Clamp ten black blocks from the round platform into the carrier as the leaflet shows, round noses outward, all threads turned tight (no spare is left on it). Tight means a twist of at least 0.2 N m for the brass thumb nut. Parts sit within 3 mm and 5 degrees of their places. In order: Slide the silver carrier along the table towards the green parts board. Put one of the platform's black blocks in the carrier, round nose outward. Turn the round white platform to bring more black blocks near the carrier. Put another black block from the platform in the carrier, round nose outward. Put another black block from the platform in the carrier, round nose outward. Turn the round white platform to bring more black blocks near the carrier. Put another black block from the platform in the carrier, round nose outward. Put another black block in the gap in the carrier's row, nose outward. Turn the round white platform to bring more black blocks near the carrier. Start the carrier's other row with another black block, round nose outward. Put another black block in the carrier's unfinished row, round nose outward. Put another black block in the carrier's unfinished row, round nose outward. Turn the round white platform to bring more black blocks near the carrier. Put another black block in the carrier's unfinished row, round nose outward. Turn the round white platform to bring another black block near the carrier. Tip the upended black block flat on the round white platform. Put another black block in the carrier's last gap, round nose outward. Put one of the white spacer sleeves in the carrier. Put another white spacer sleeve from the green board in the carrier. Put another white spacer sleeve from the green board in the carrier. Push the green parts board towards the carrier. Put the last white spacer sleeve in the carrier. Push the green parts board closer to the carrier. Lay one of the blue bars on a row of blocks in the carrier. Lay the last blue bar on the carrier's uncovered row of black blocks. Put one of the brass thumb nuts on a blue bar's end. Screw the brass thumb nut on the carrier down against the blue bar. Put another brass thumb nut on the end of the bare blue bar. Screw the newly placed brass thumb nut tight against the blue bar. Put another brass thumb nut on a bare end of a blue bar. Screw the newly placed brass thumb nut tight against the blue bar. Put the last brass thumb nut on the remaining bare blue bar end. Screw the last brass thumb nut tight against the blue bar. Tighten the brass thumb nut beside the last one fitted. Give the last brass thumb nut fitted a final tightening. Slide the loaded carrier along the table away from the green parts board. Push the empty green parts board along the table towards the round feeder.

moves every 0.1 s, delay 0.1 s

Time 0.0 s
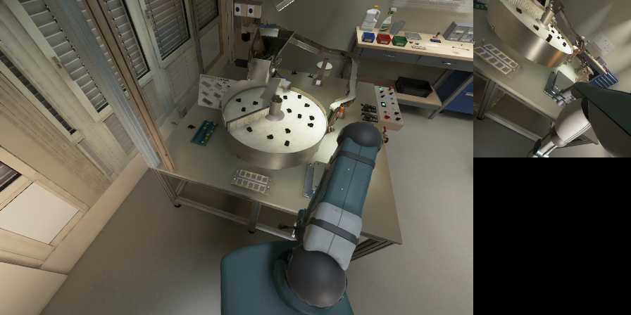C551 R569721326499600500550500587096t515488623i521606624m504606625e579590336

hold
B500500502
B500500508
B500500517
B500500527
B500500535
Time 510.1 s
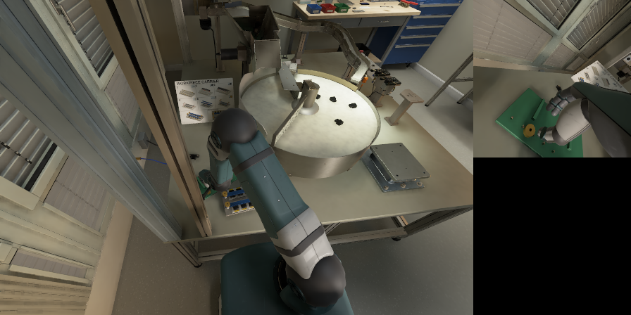C551 R462706372494599509444490582034t515522624i524571625m506571625e497571326

R499530500
R499533500
R500527500
R501518500
R501509500
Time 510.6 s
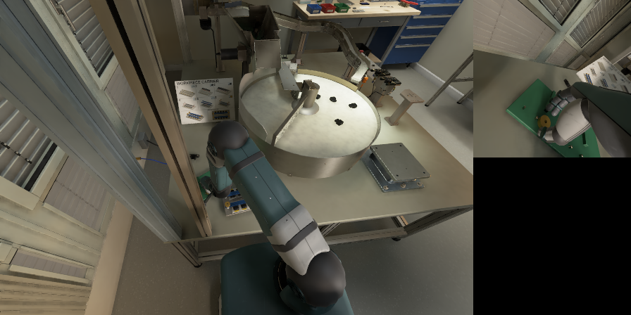C551 R462720371495600508444490582034t515522624i524571625m506571625e494583331

R500503500
hold
hold
Rt500506500i500495500m500494500
Rt500512500i500489500m500488500
Rt500512500i500489500m500488500
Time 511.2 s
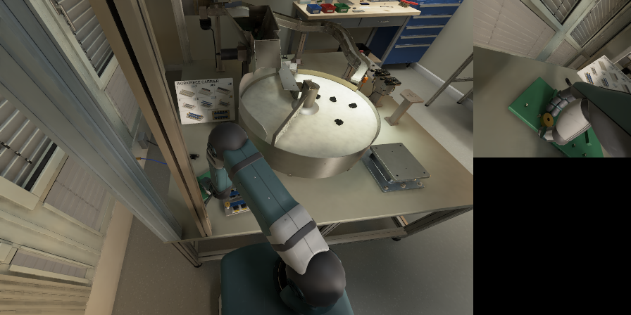C551 R462722371494599509444490582029t515525625i524569625m506569625e493586331

Rt500503500i500499500m500499500
Rt501507498i499499499m500499498
Rt501512496i499497498m500497497
hold
Rt501511496i499493498m500494498
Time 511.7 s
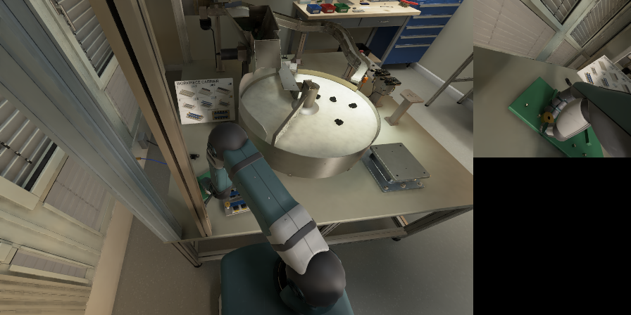C551 R462722371494599509444490582018t515531624i524565625m507564625e494586331

R500498500t501510497
R500490500
R500482500
R500479500
R500481500
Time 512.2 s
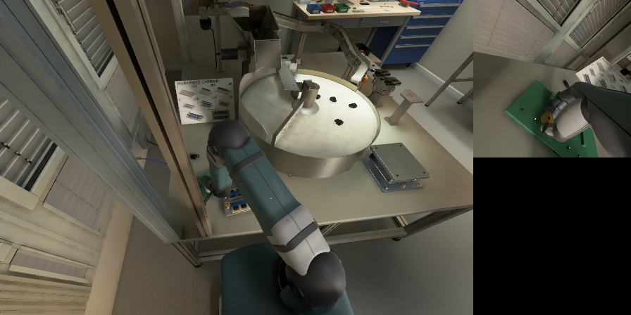C551 R462717371494599509444490582018t515531624i524564625m507563625e494582330

R500489500
hold
hold
hold
R511494499500502500500
R524488498499504500500
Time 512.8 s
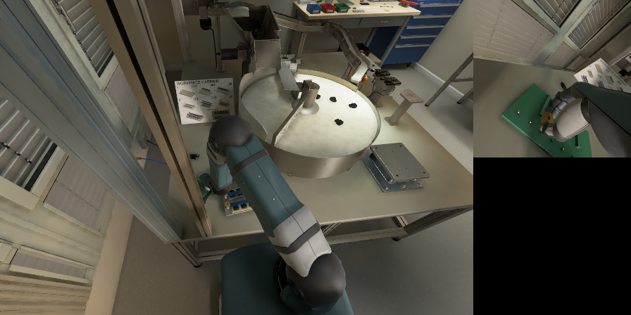C551 R462713371494599509444490582018t515531624i524564625m507563625e495578329

R536482497499507500500
R544478496500508500500
R549476497500510500500
R552477497499511500500
R553480497499511500500
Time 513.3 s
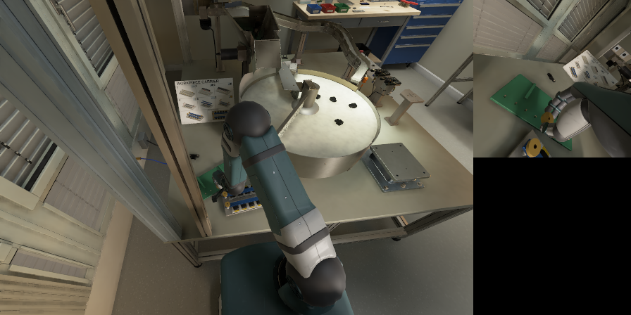C551 R481703369495599509455490589018t515531624i524564625m507563625e506567328

R554483496499512499500
R555487496500513500500
R556492497500514500500
R557498497499514500500
R558502497499515499500
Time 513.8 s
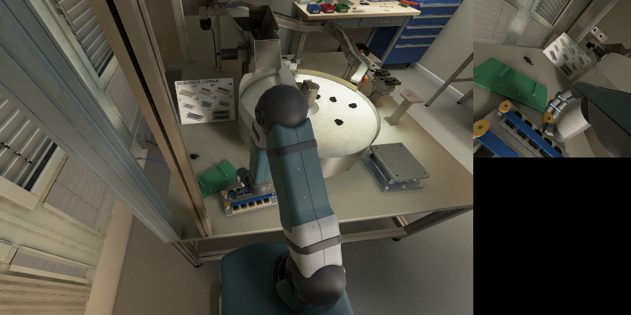C551 R508695367496600509476490597018t515531624i524564625m507563625e522558327

R558506496499515500500
R557509496500516500500
R554510496500515500500
R547510497500513499500
R533513497500509499500
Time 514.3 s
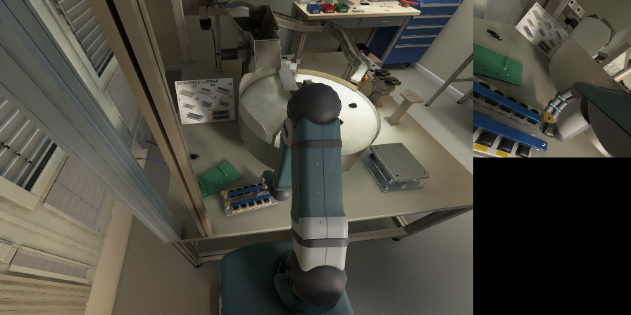C551 R536698364498600509504491600018t515531624i524564625m507563625e539560331

R520515499500505499500
R510511500
R504504500
hold
hold
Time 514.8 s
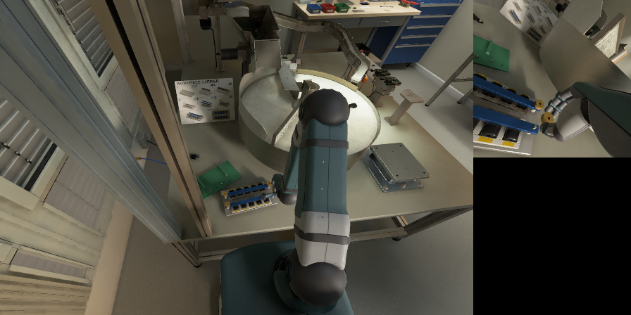C551 R545703363500600509512492599018t515531624i524564625m507563625e546565334

R500501500
R500503500
R501504500
R501505500
R500506500
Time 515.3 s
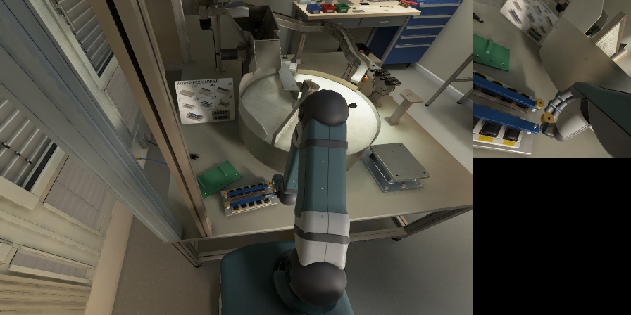C551 R546704363500600509512491599018t515531624i524564625m507563625e546566335

R500506500
R500506500
R500506500
R500505500
R500505500
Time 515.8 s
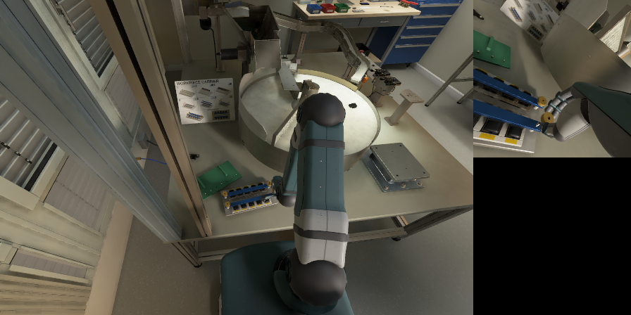C551 R546708363500600509512492599018t515531624i524564625m507563625e547570337

R500506500
R500506500
R500505500
R500505500
R500506500
